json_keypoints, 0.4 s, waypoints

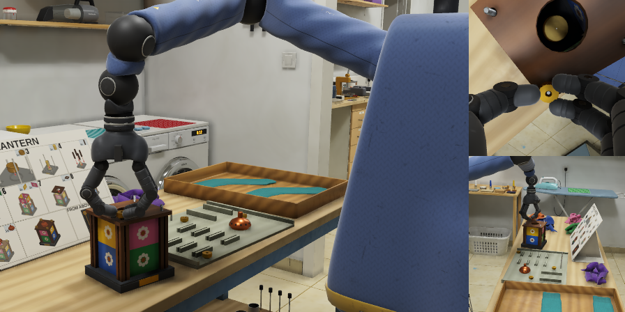R 611 194 159, 0 0 -100, -73 -69 0, 11, tips 0 -19 159, 15 15 160, -15 14 160. Camera -242 975 506, 58 -79 -19, -80 -59 2
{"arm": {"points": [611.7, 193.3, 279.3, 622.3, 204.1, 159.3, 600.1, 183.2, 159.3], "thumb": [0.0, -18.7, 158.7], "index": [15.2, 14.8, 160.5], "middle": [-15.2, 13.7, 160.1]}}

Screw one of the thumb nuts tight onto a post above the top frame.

{"arm": {"points": [612.1, 191.8, 279.6, 621.9, 191.3, 159.6, 601.9, 192.5, 159.6], "thumb": [0.0, -13.1, 156.4], "index": [15.2, 8.5, 157.3], "middle": [-15.2, 10.4, 158.5]}}
